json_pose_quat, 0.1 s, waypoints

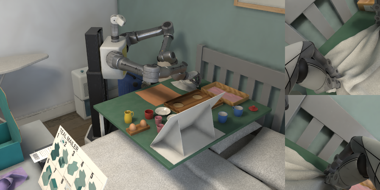R 701 -128 49, 45 28 -85, 72 45 53, 0, tips 17 41 136, 25 53 135, 6 52 136, -11 51 132. L 586 -5 26, 0 0 -100, -87 -49 0, 0, tips 17 -42 136, 27 -54 136, 8 -54 136, -11 -51 132. Base. Camera 449 -2114 978, -8 88 -47, 100 8 -1
{"right": {"position": [0.701, -0.128, 0.049], "rotation": [0.134, 0.466, 0.841, 0.240], "gripper": 0.000, "thumb": [0.017, 0.041, 0.136], "index": [0.025, 0.053, 0.135], "middle": [0.006, 0.052, 0.136], "ring": [-0.011, 0.051, 0.132]}, "left": {"position": [0.586, -0.005, 0.026], "rotation": [0.001, -0.862, 0.507, -0.002], "gripper": 0.000, "thumb": [0.017, -0.042, 0.136], "index": [0.027, -0.054, 0.136], "middle": [0.008, -0.054, 0.136], "ring": [-0.011, -0.051, 0.132]}, "base": [0.000, 0.000, 0.000]}

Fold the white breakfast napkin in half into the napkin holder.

{"right": {"position": [0.705, -0.130, 0.071], "rotation": [0.131, 0.466, 0.842, 0.238], "thumb": [0.020, 0.066, 0.126], "index": [0.022, 0.041, 0.130], "middle": [0.006, 0.045, 0.132]}, "left": {"position": [0.589, -0.004, 0.059], "rotation": [-0.002, -0.863, 0.506, 0.003], "gripper": 0.001, "thumb": [0.020, -0.067, 0.126], "index": [0.022, -0.040, 0.130], "middle": [0.006, -0.046, 0.132], "ring": [-0.011, -0.052, 0.132]}, "base": [0.000, 0.000, -0.001]}
